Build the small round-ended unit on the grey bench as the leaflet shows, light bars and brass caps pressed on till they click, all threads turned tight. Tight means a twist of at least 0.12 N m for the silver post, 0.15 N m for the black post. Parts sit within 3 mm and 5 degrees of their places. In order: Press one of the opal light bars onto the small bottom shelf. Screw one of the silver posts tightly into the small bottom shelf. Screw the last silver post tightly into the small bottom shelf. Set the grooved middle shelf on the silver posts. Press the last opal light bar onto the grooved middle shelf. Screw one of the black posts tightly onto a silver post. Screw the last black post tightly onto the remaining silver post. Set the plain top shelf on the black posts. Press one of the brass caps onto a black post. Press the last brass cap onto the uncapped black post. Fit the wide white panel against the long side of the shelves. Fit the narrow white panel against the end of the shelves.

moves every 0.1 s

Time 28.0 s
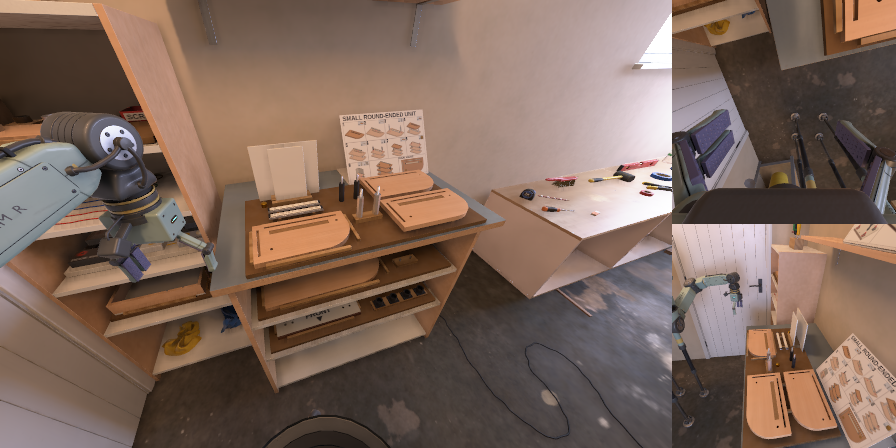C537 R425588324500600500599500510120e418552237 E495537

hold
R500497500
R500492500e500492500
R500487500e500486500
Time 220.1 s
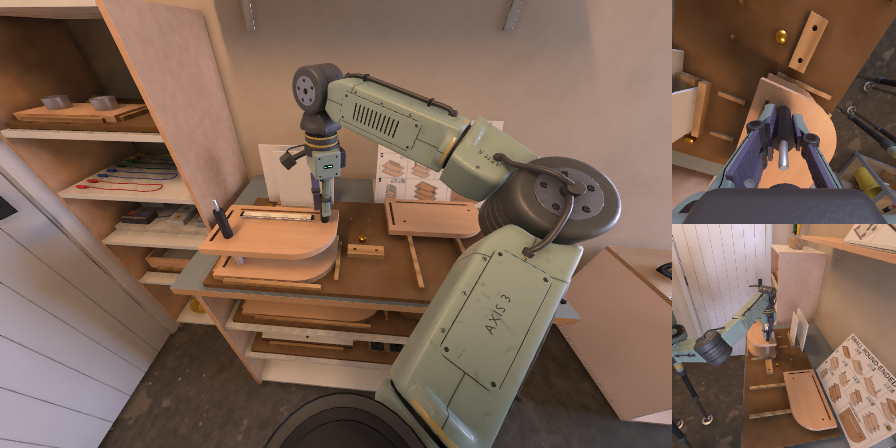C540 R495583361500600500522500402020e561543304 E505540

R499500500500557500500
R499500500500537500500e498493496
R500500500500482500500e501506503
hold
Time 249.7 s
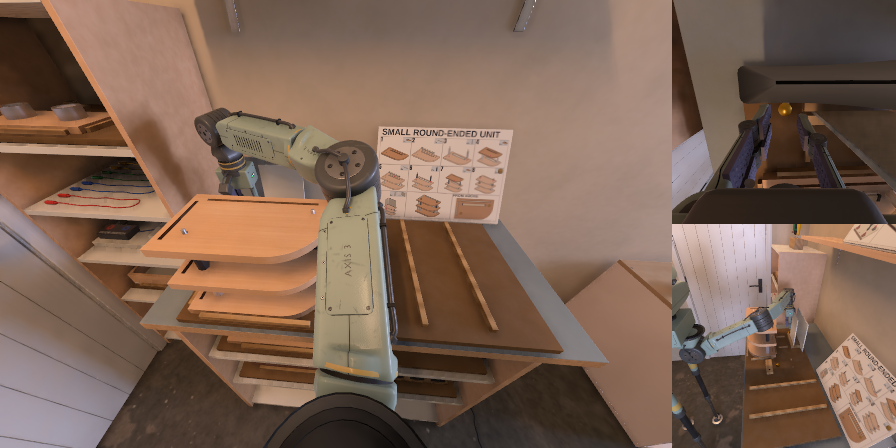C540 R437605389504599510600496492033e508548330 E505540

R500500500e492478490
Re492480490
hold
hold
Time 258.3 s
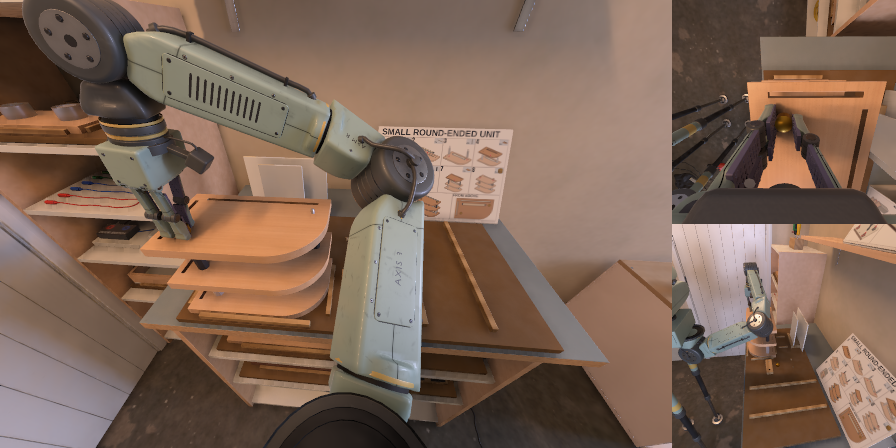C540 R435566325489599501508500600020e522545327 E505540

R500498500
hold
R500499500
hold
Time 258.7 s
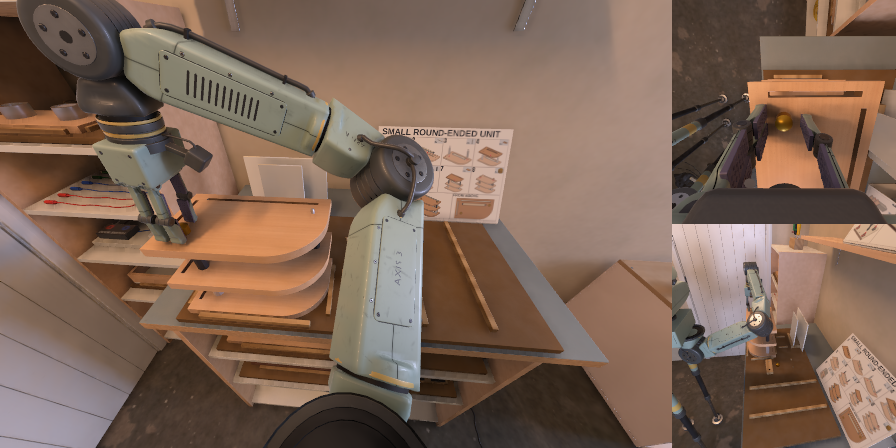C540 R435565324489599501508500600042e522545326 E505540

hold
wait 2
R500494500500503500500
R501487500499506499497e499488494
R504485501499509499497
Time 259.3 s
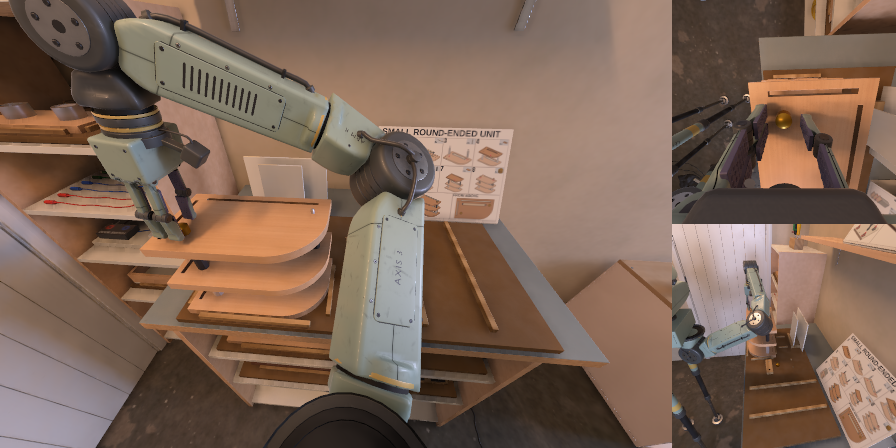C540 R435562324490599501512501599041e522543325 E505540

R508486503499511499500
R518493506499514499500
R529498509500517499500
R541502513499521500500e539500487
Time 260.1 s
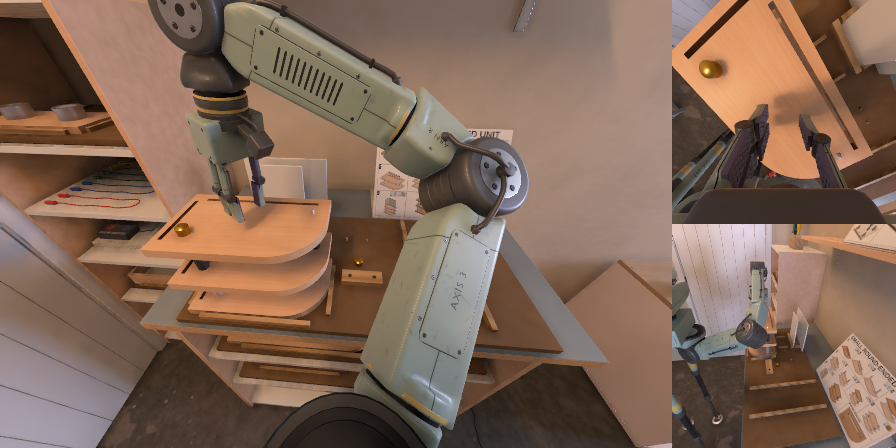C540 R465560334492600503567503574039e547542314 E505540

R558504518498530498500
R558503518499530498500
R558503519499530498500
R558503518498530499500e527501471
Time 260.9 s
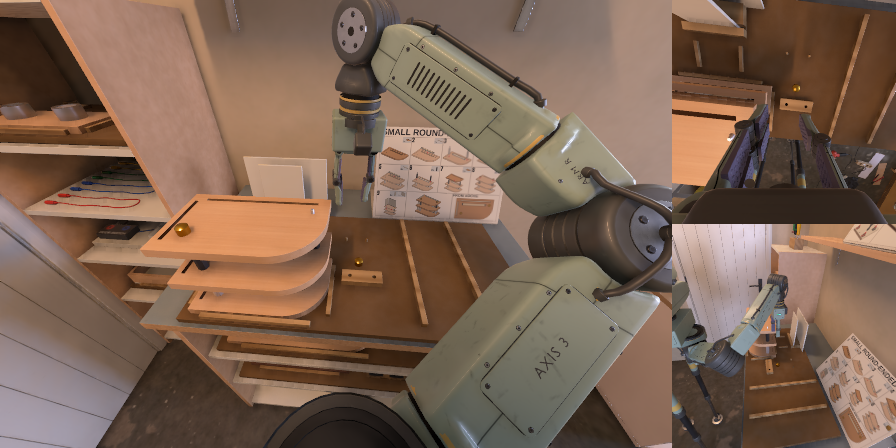C540 R510564348497600502600503503039e572544292 E505540

R515540505499507499500
R508552503499502499500e514524496
R505557502499500499500e513525497
R502556500499500499500e511517494
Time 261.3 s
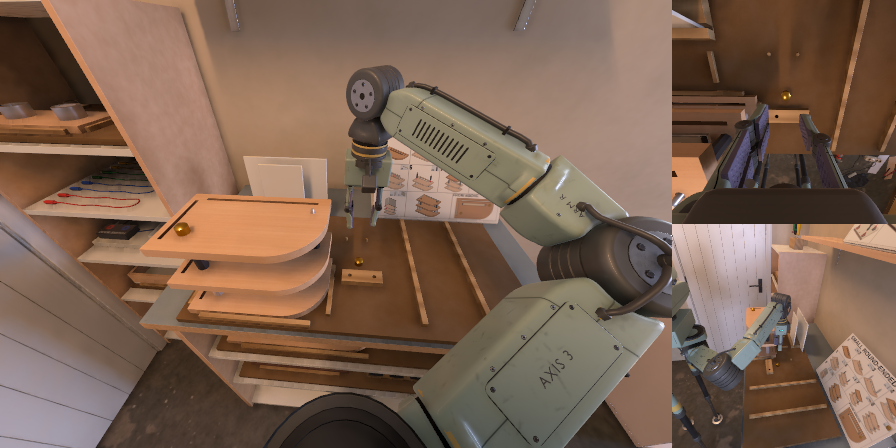C540 R517585351499600500600501493039e578554290 E505540

R501553500e508509492
R501540500e506507494
R500528500
R500513500
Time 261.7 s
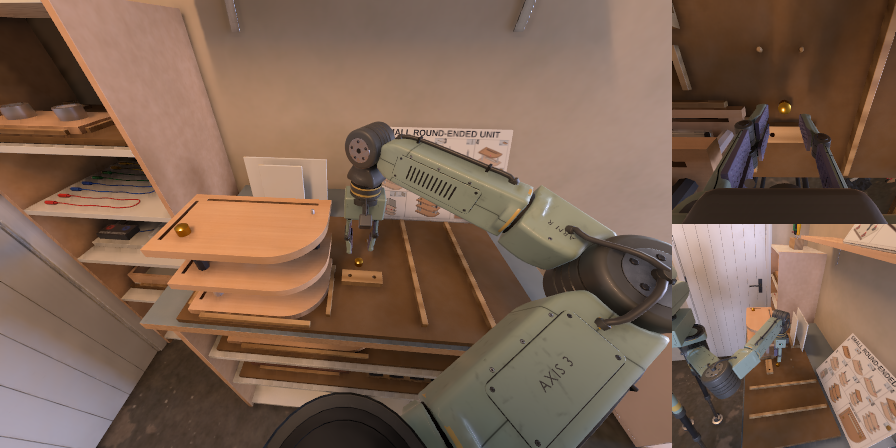C540 R517603351500600500600500493039e580558288 E505540

hold
R500500500
hold
R500501500
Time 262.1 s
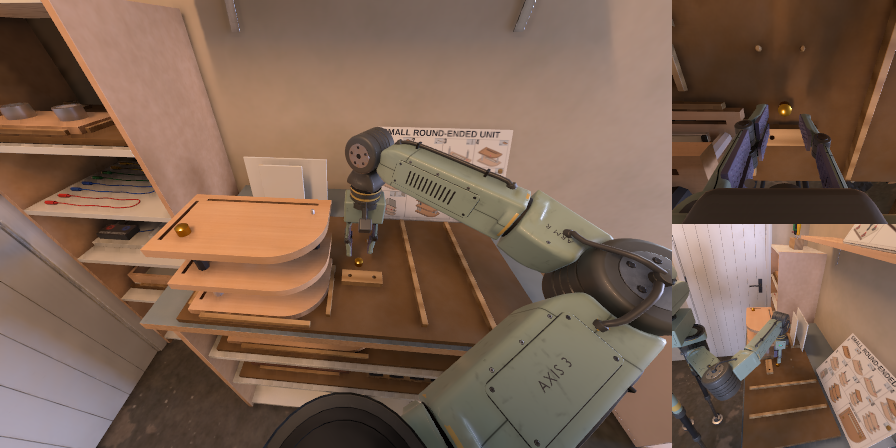C540 R517605350500600500600500493039e581559288 E505540

R501506500
R501512499
R500517499
R500519499500500499500
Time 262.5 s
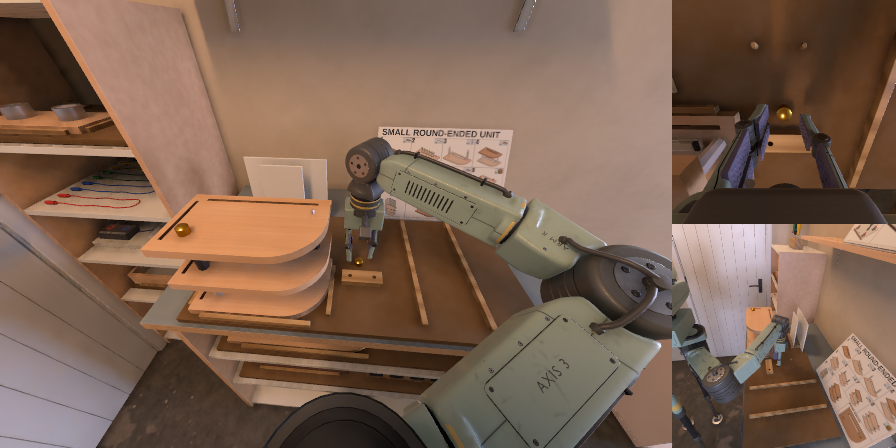C540 R517611350500600500600500493039e582562288 E505540

R500519500
R500517500e502505499
R500511500
R500504500
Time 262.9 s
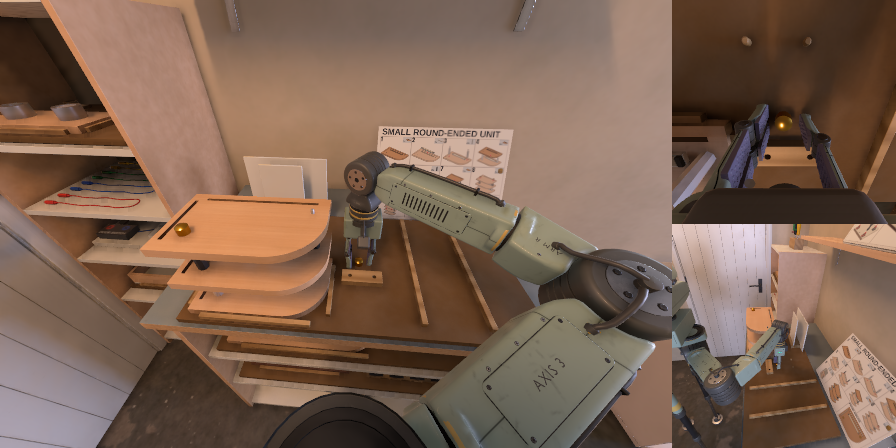C540 R517616350501600500600499493039e582564288 E505540

R500501500
R500500500500500500461
R500500500
hold
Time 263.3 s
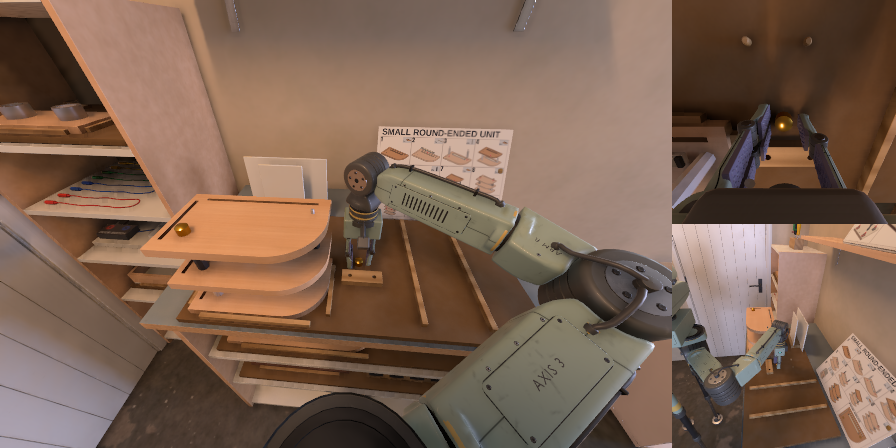C540 R517617350500600500600499493031e582564288 E505540

hold
hold
hold
hold
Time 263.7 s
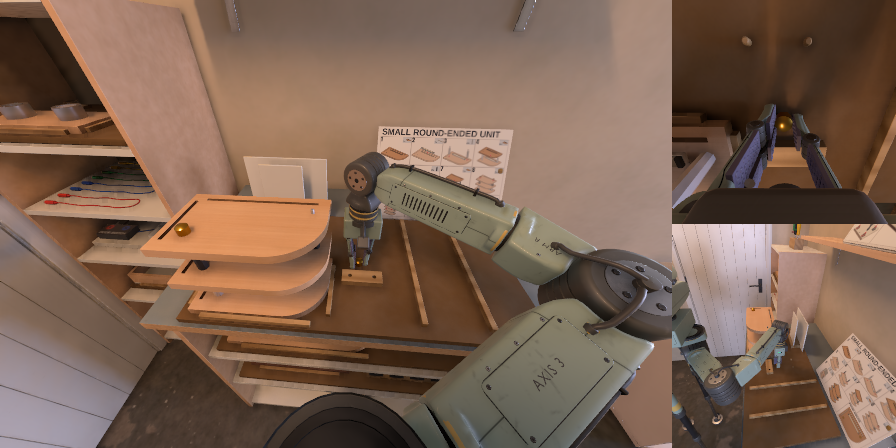C540 R517617350501600500600499493020e582564288 E505540

hold
hold
hold
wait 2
R500485500
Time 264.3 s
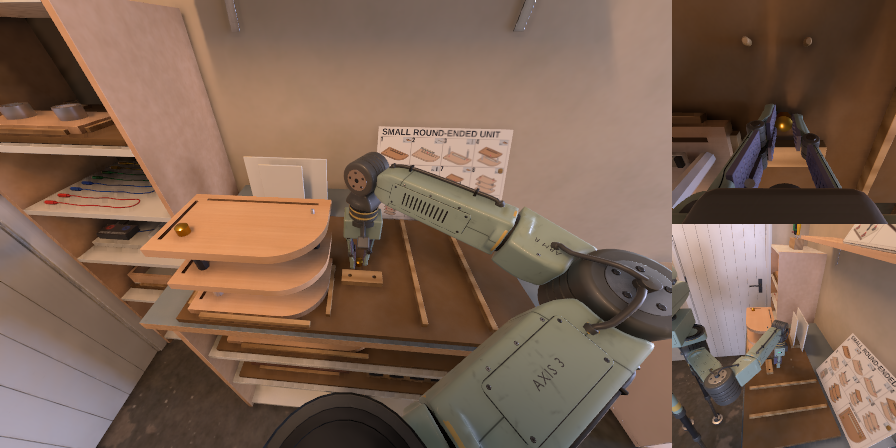C540 R517616350500600500600499493020e582564288 E505540

R500468500
R500454500500500501500e494478498
R500445500e492473497
R500441500e490473499
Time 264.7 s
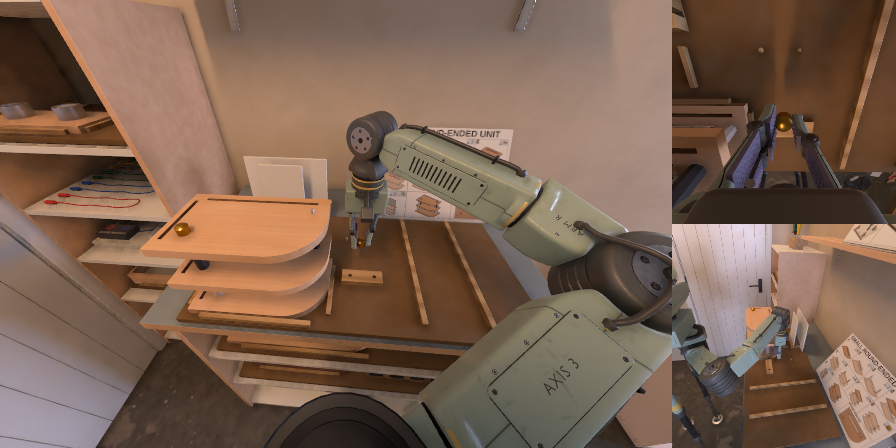C540 R517595350499600500600501493020e580555287 E505540

R499441500501500500500e489473499
R497440499502500501500e489474498
R496442498503500502500e489477498
R494449498503496502500e490481499
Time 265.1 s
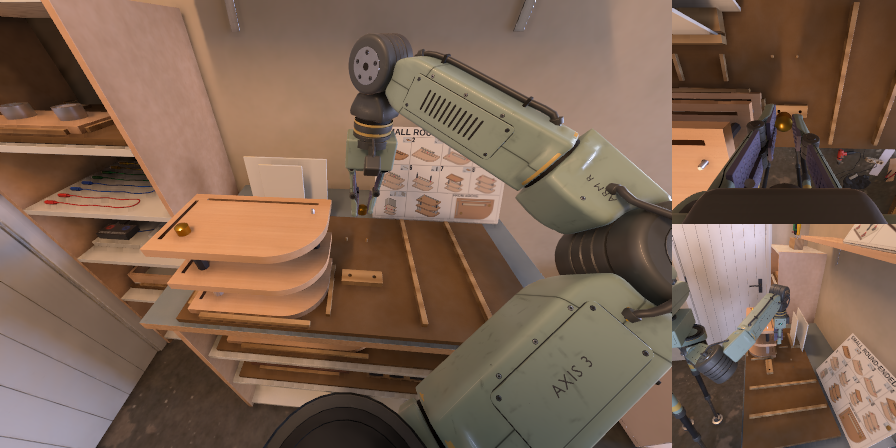C540 R516573350498600503600502493020e575545287 E505540

R491458497503489501500e490486503
R484473494503474500500e492497511
R476486491503460499500e493507518
R472494490502453498500e492512523
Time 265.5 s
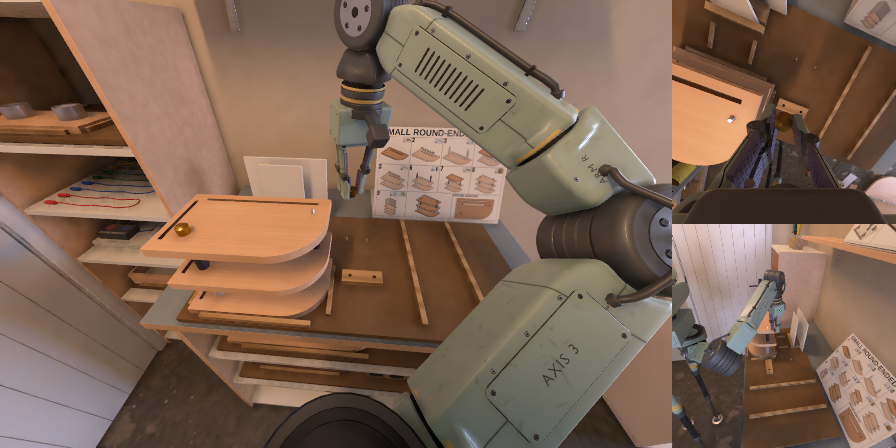C540 R508560347495600507593502537020e571543291 E505540

R471498489502450498500e491506519
R472500489502450498500e490501515
R473500489501452497500e489502517
R476503491499457496500e487497513
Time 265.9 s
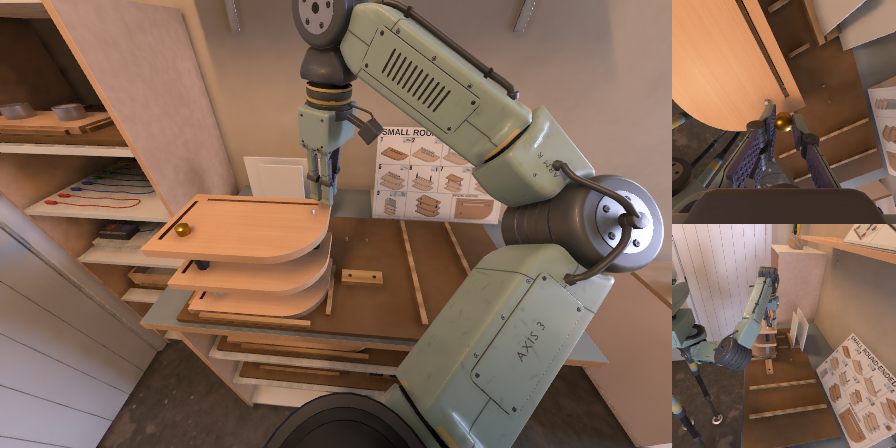C540 R496560342495600505546498589020e567545299 E505540

R480506493498462496500e487497513
R485506494497471496500e489501513
R490504496498481497500e491500510
R496502498499491499500e496500504
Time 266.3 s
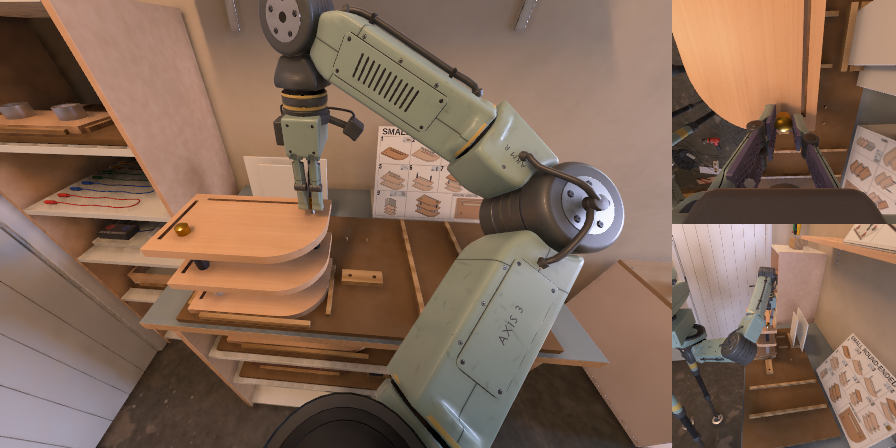C540 R491562340500600501509499600020e562544303 E505540

R499500499499497500500e499500501
hold
hold
hold
R500501500
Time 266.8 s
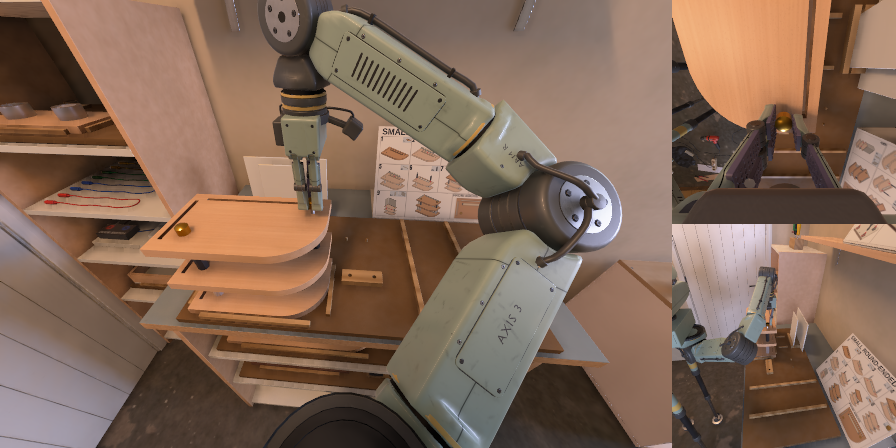C540 R490562339499600500508500600020e562544304 E505540

R499502500500500499500
R499504500
R499504500
R500504500
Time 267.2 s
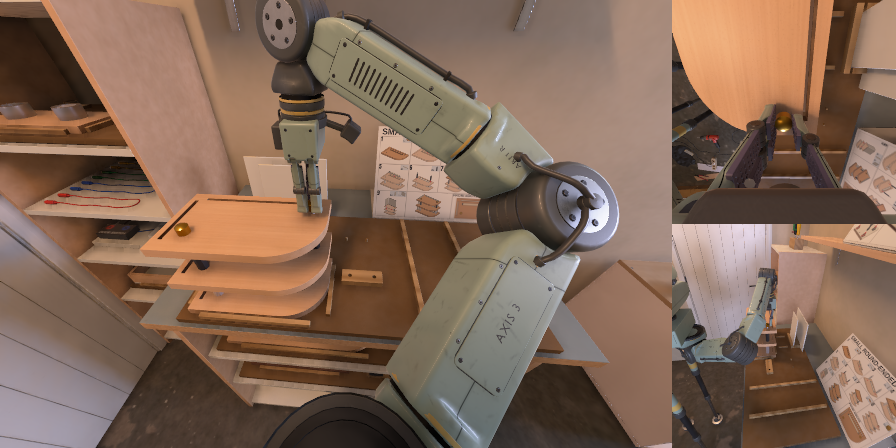C540 R490563339500600500508500600020e562544304 E505540

R500504500
R500505500
R500504500
R500503500
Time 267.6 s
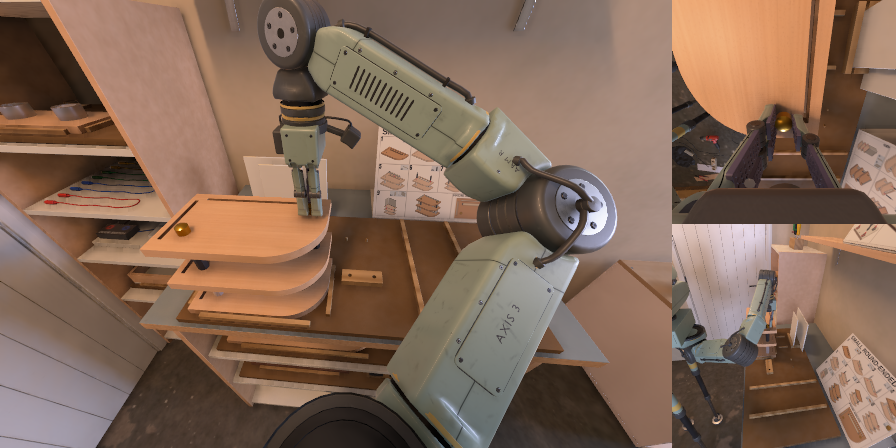C540 R490565340500600500508500600020e562545304 E505540

R500502500
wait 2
R500502500
R500503500
R500505500
R500507500
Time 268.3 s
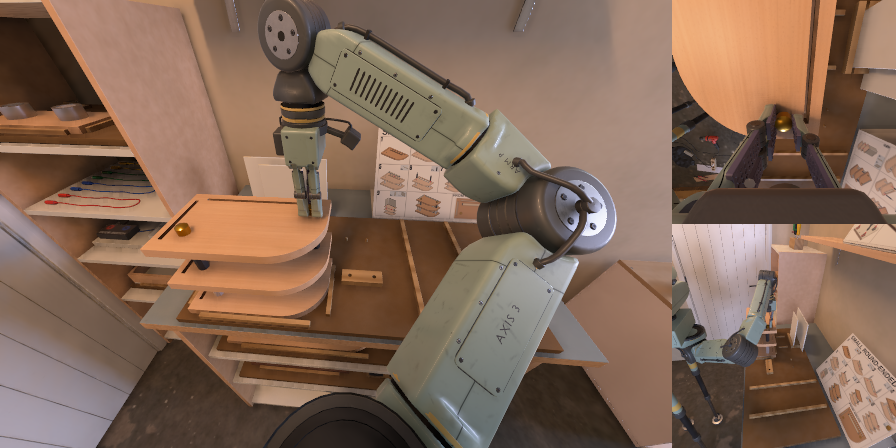C540 R490565340500600500508500600020e562546305 E505540

R500508501
R500510501
hold
R500511501
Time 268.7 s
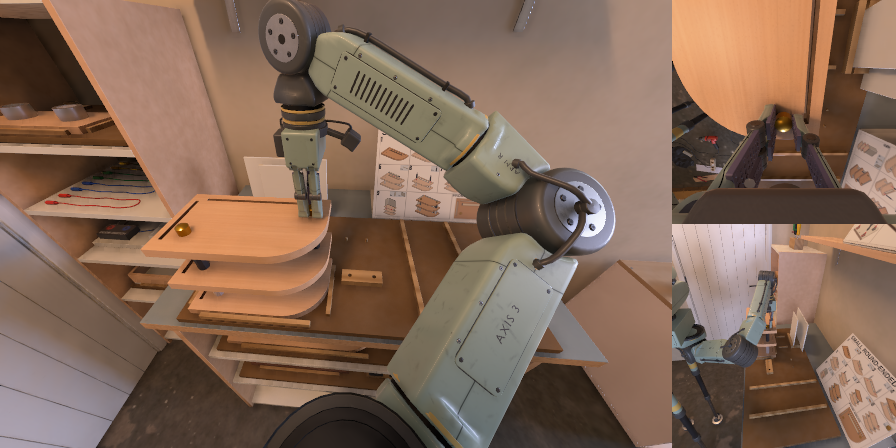C540 R490566340500600500508500600020e562546305 E505540

hold
hold
hold
R499503500
R499499500500500500522
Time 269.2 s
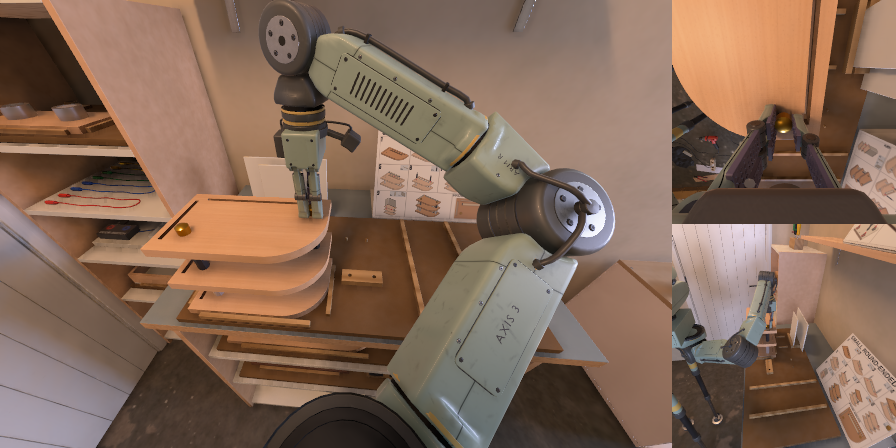C540 R490566340500600500508500600020e562546305 E505540

R499498500
hold
hold
hold
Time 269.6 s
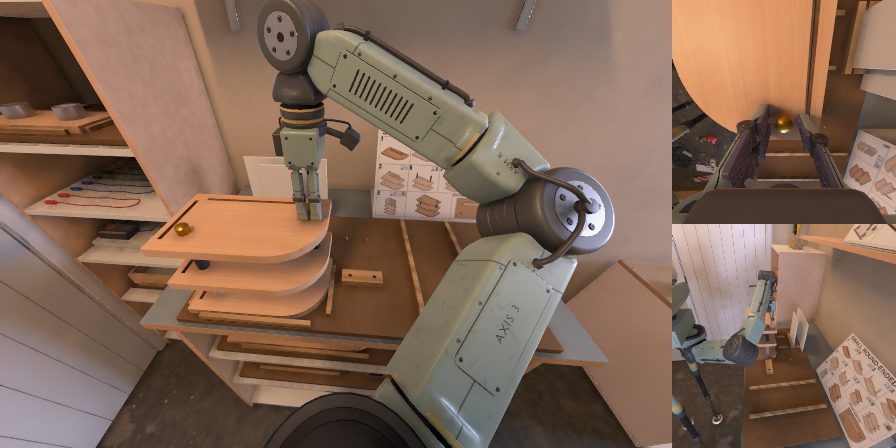C540 R490566339500600500508500600040e562546305 E505540

hold
hold
hold
R500493501500500503500e502498497
R500487501500500506500
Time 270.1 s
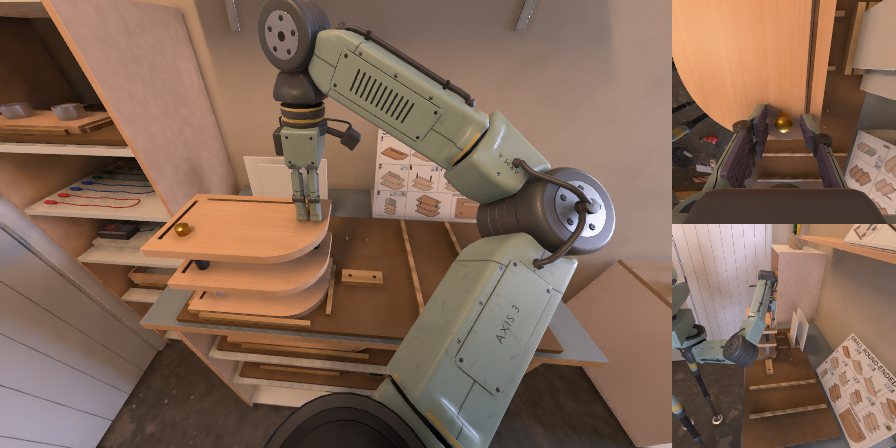C540 R490565340499600500508500600042e563546304 E505540

R500482502501500508500
R498481505501500510500
R496486514501500511500
R495492525501500511500e498509508
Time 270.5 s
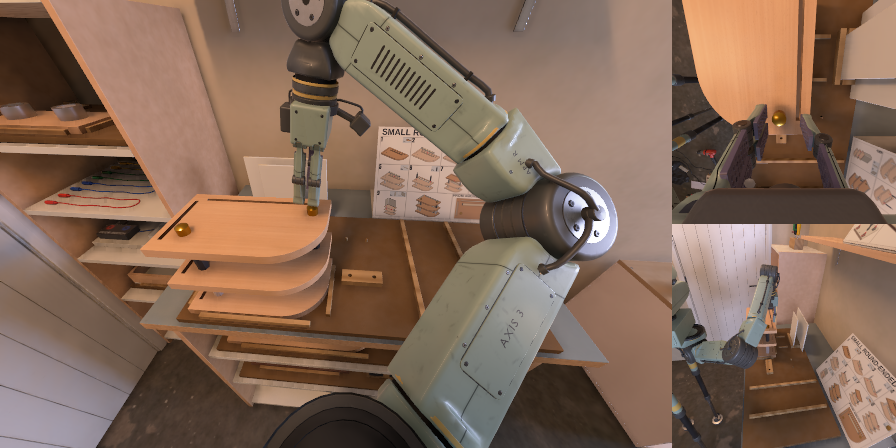C540 R490558341487599501508500600042e564547304 E505540

R493495540501500514500e495513513
R490495550501500517481e492519518
R488496557502500520500e488521522
R486497560502500521500e485522523
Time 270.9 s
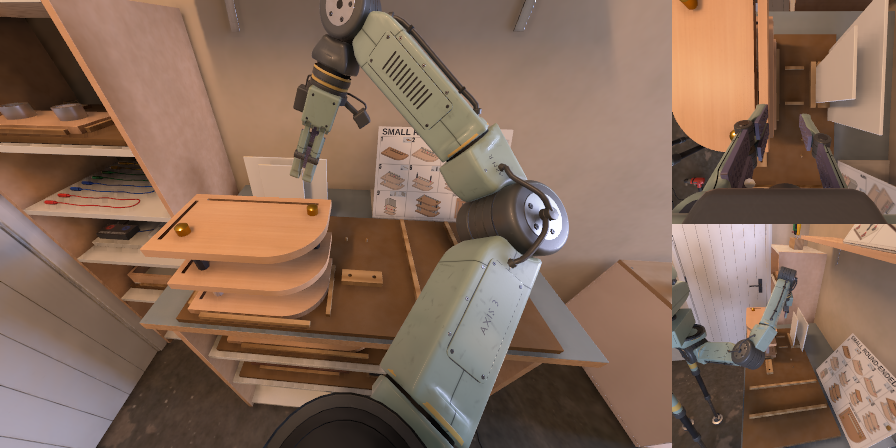C540 R485555362462592502508501600037e560554312 E505540

R486500555502500519500e484520522
R487503546501500516500e486518517
R487504540501501514500
R486505539501501514500
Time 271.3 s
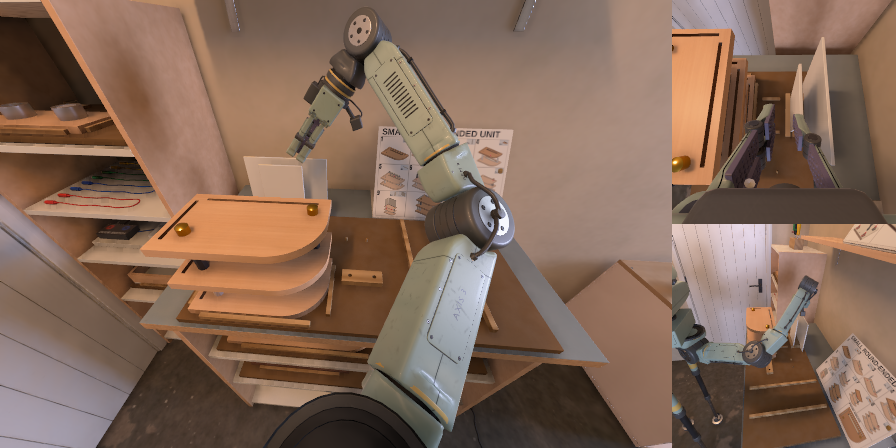C540 R480556383440580502507503600023e553562320 E505540

R484506538501501514500
R485507537501501514500
R488505530501501511500
R492504521501501508500e490505508
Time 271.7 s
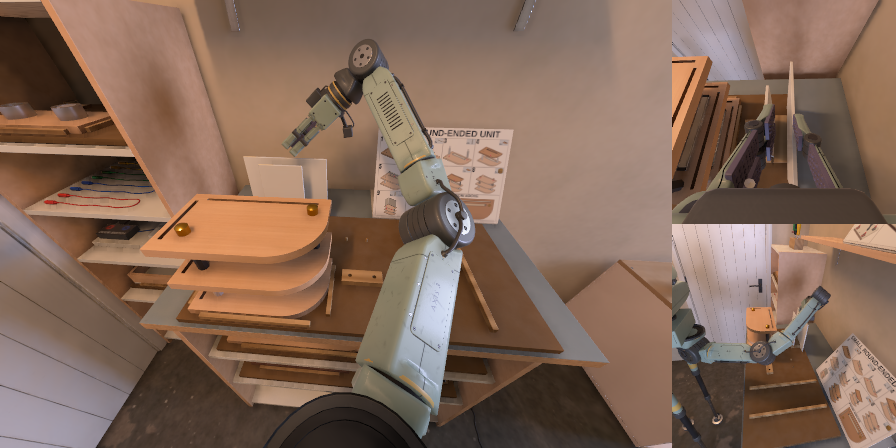C540 R474558397427568503508504600023e545568326 E505540

R495501510
R499500503
R500500500500500500500
hold
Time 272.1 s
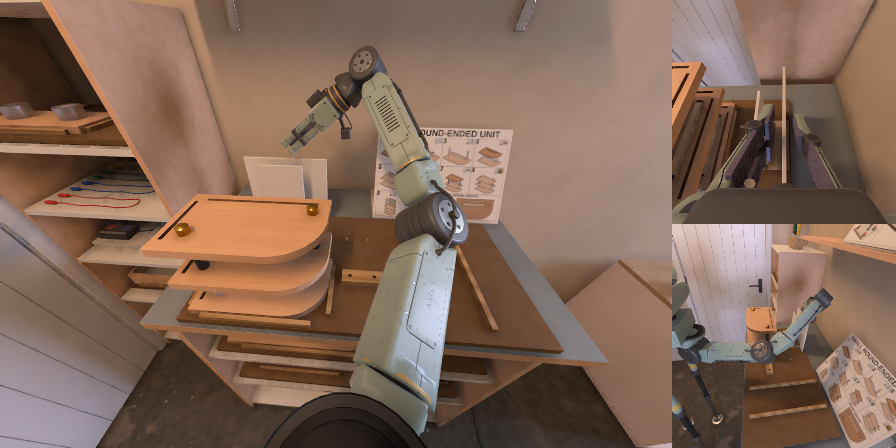C540 R473559401424565504508504600023e543568327 E505540

hold
R498503500
R497507500
R495510500500500501500
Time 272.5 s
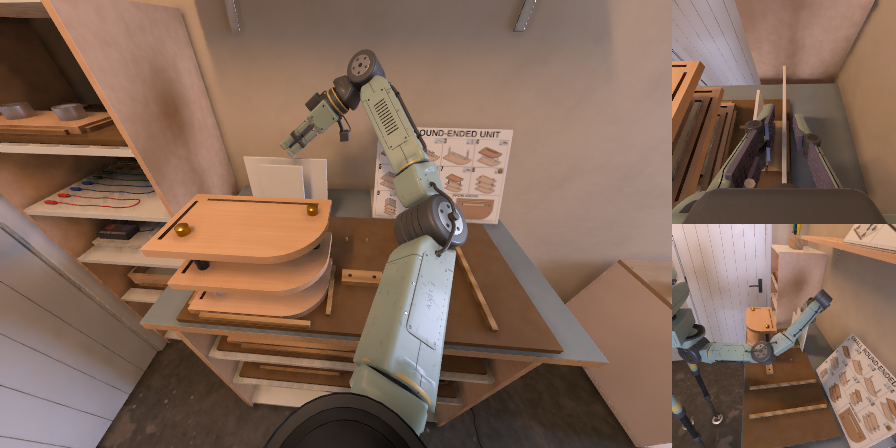C540 R472561401424565503508504600023e543570327 E505540

R495512500
R495513499
R496513498501500500500
R496513498
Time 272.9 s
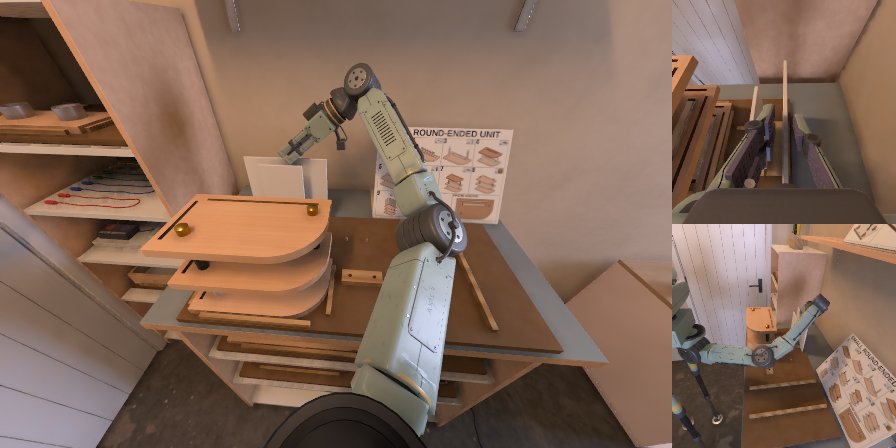C540 R470565401423564504508503600023e545574327 E505540

R497512499
R497508499
hold
hold
R500500501500500500477
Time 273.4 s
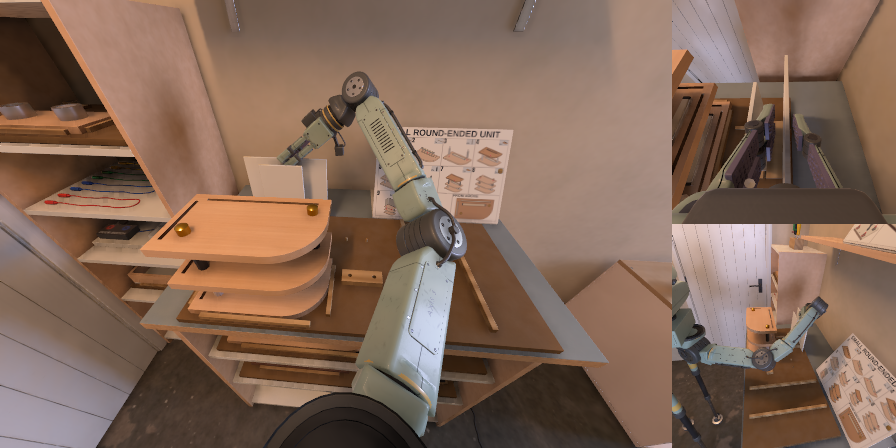C540 R469569400423564504508503600023e546577327 E505540

hold
R500500500
hold
hold
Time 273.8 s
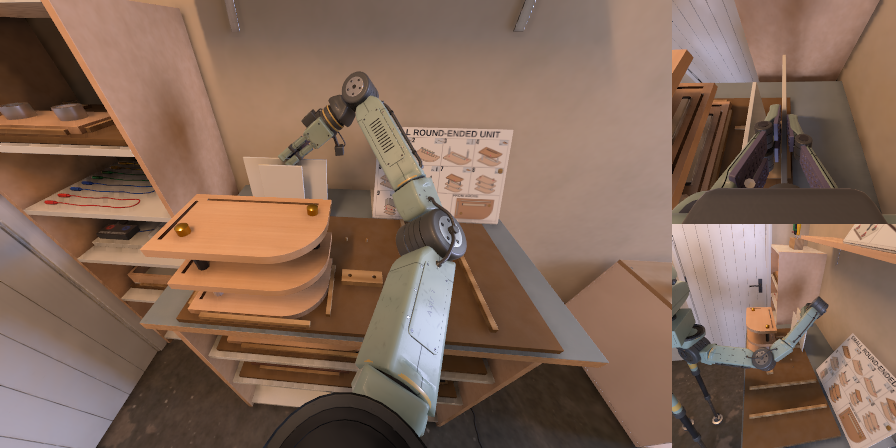C540 R469569400423564504508503600006e546577327 E505540

hold
hold
hold
hold
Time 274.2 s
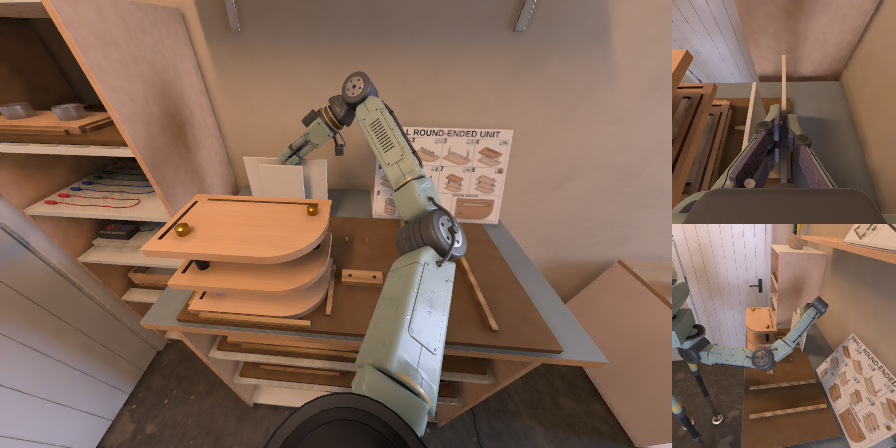C540 R469569400423564504508503600006e546577327 E505540

hold
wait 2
R500500500501500500517
hold
R500500500500500500500
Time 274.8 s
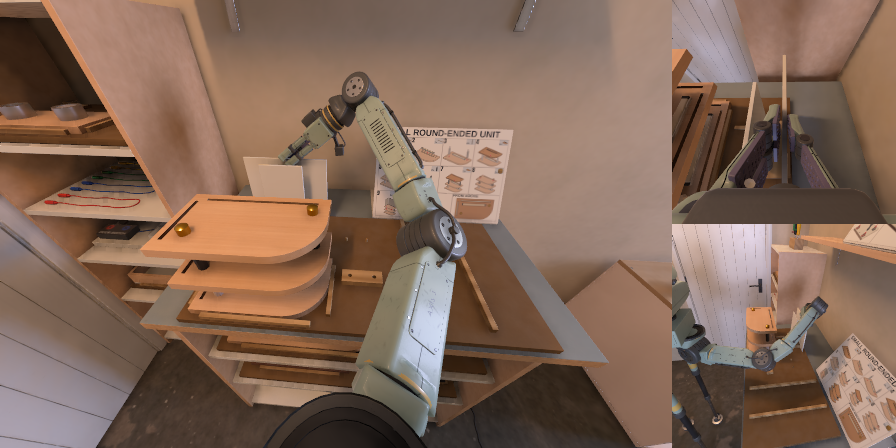C540 R469569400423564505508502600012e546577327 E505540

hold
hold
hold
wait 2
R500491500e499490500
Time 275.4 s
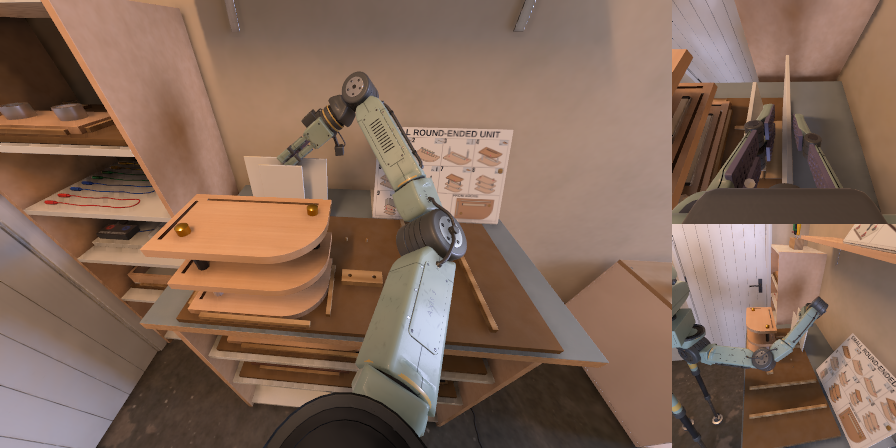C540 R469569400423564504508502600023e546577327 E505540

R500482500
R500477500
R500478501500499500500
R504484505499497499500
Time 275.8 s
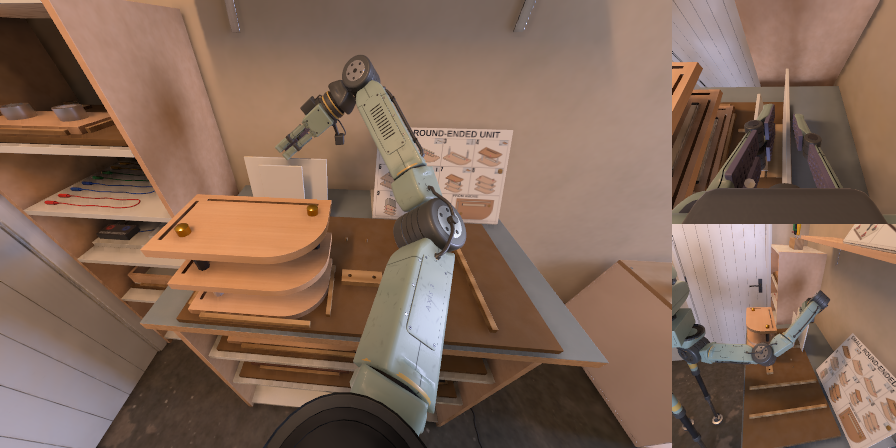C540 R469560400423564504507502600023e543571328 E505540

R507492509499495499500
R508498511499494500500
R507502509499494500500
R504502505
